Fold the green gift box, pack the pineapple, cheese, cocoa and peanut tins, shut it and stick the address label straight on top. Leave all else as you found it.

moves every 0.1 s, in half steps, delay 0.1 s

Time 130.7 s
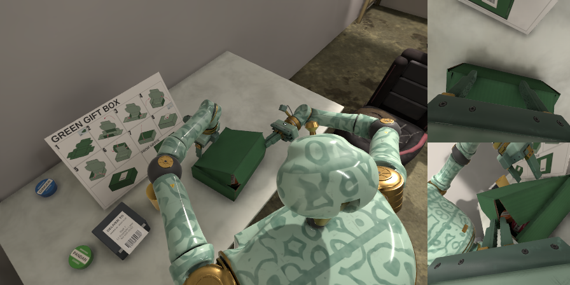C552 R547700406418521447458541581008e643664392 L490710409491600505555501584090e465644341

R500504502515536494507
R500502502518534496500
R500502502516534496507
R500502502516534496500
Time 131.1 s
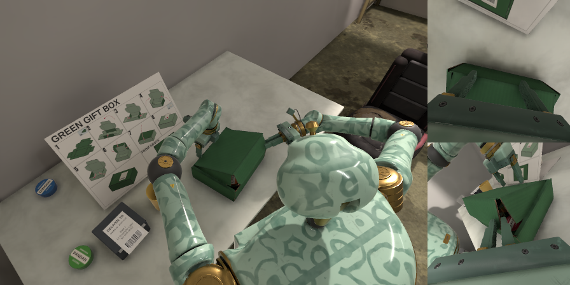C552 R547701407409529471481532593011e654659385 L490710409491600505555501584090e465644341

R500504502514532496524
R500502502510520497500
hold
hold
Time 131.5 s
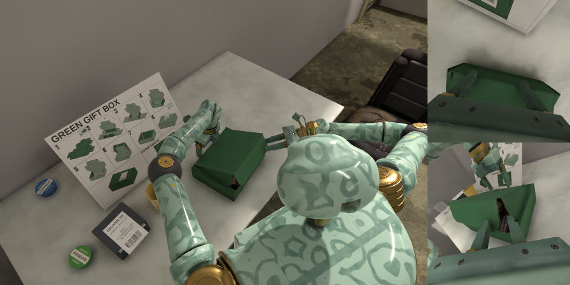C552 R547701407406533494502523597036e659656380 L490710409491599505555501584090e465644341

R496502504500500502500
R493504509505500507500
R488506516510500515500
R486506520512502519500
